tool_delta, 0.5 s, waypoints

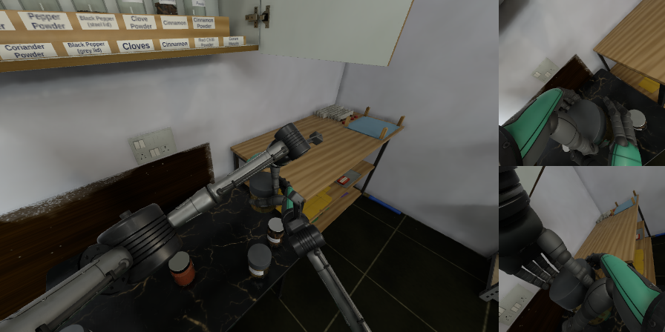R 49 425 450, -74 26 62, 64 -2 77, 96, tips 16 -20 118, 21 114 119, 4 114 121, -13 115 117, -28 112 97. L 50 393 453, 0 100 -1, 51 0 -86, 84, tips 15 5 125, 21 -94 125, 4 -95 125, -12 -91 122, -28 -89 109. Base. Head 0 36. Camera 1469, 0 59 81, 100 0 0

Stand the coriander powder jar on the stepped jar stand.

R500500500501499500492t500515506i500484506m500482505r500481505l501484509 L499500498500501500485t500455499i498532497m501515499r501508500l500500500 B500500500
